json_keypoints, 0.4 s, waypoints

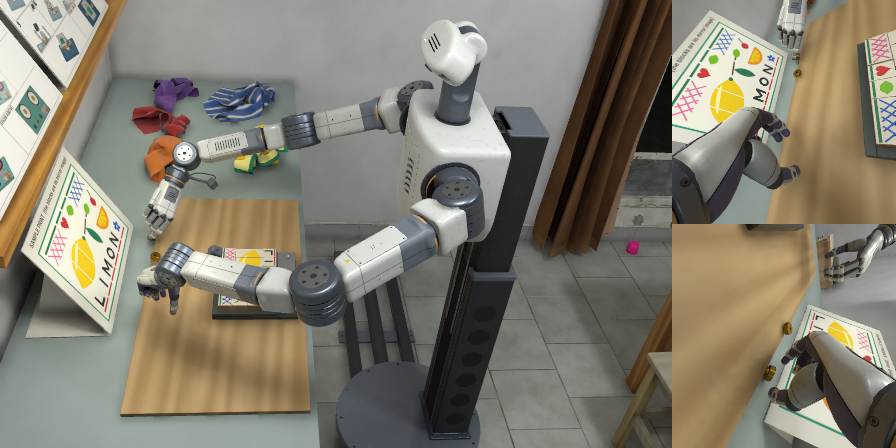R 763 -207 837, 59 3 -81, -7 100 -1, 25, tips 15 19 125, 15 75 126, 6 44 74, -10 40 66, -22 39 59. L 684 137 893, 0 0 -100, -57 82 0, 47, tips 15 -16 124, 24 -78 125, 6 -77 126, -10 -40 66, -22 -39 59. Base. Camera 471 1316 2029, -11 -79 -61, -99 8 7
{"right": {"points": [693.0, -210.5, 934.6, 765.0, -229.4, 837.7, 761.8, -184.0, 837.1], "thumb": [15.4, 18.9, 124.6], "index": [15.1, 75.1, 125.6], "middle": [6.2, 43.6, 73.9], "ring": [-9.9, 40.2, 65.8], "little": [-21.6, 38.6, 59.4]}, "left": {"points": [683.3, 136.7, 1012.9, 664.8, 164.0, 892.9, 702.6, 109.2, 893.0], "thumb": [15.3, -15.9, 124.3], "index": [23.8, -77.5, 125.4], "middle": [5.9, -77.3, 125.8], "ring": [-9.8, -40.0, 65.8], "little": [-21.7, -39.0, 59.5]}, "base": [0.0, 0.0, 0.000]}

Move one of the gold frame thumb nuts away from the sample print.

{"right": {"points": [693.8, -210.1, 915.1, 765.7, -229.1, 818.2, 762.5, -183.6, 817.6], "thumb": [15.5, 18.7, 124.6], "index": [15.1, 75.3, 125.6], "middle": [5.9, 43.7, 73.3], "ring": [-10.0, 40.3, 65.9], "little": [-21.3, 38.6, 59.5]}, "left": {"points": [683.7, 136.6, 1012.7, 665.1, 164.1, 892.7, 703.1, 109.0, 892.8], "thumb": [15.4, -15.5, 124.4], "index": [23.7, -78.1, 125.5], "middle": [5.9, -77.5, 125.8], "ring": [-9.9, -40.1, 66.2], "little": [-21.5, -39.0, 59.5]}, "base": [0.0, 0.1, 0.000]}
